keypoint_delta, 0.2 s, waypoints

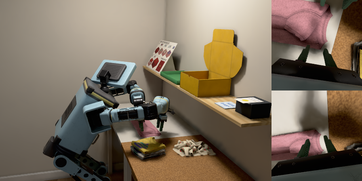R 189 771 1831, -10 99 3, 30 6 -95, 47. L 52 769 1819, 13 99 11, 19 8 -98, 47. Base. Camera 1636, 0 25 97, 100 -1 0

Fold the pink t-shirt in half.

R500505501502500503495500501 L503506485505499501498501499 B500500500
